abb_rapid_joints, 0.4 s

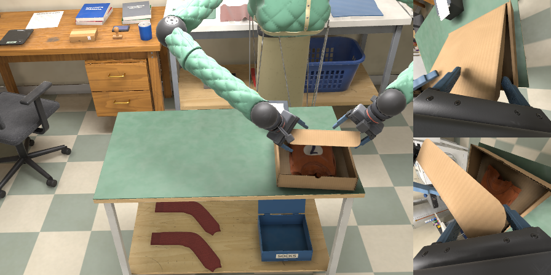R joints 82 36 -99 80 -49 66 -6, 835 -82 180, -31 62 -72, 46 -56 -69, 88. L joints 86 36 -102 83 -58 66 6, 836 94 186, -26 -49 -83, 42 72 -55, 92. Torso joints 793. Base. Camera 2058 -354 1165, -78 -3 -62, -1 100 -4
T_ROB_R: MoveAbsJ [81.7,35.9,-99.2,80.4,-48.9,65.8,-6.3], vmax, fine, tool0;
T_ROB_R: g_MoveTo 88.0;
T_ROB_L: MoveAbsJ [85.8,35.8,-102.4,83.3,-57.7,66.0,6.3], vmax, fine, tool0;
T_ROB_L: g_MoveTo 92.5;
Set_torso [793.3];
Set_base [0.0,0.0,0.0];

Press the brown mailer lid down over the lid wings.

T_ROB_R: MoveAbsJ [80.9,34.0,-100.1,76.4,-48.2,68.2,-4.6], vmax, fine, tool0;
T_ROB_R: g_MoveTo 79.3;
T_ROB_L: MoveAbsJ [84.6,32.9,-102.5,78.0,-54.9,70.7,5.7], vmax, fine, tool0;
T_ROB_L: g_MoveTo 91.7;
Set_base [0.0,0.1,0.0];
